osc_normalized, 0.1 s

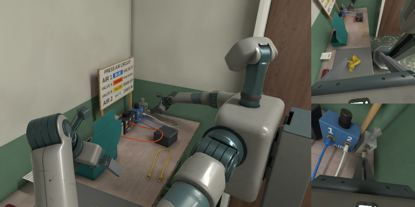R 840 -649 850, 73 -15 -67, 16 -91 38, 7. L 366 386 1186, 16 -62 -77, -97 -26 0, 128. Base. Camera -88 813 1649, 48 -78 -39, -84 -54 5

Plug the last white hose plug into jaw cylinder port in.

[0.017, 0.001, -0.002, 0.000, 0.000, 0.000, 0.87, 0.000, 0.000, 0.000, 0.000, 0.000, 0.000, -1.00, 0.000, 0.000, 0.000]
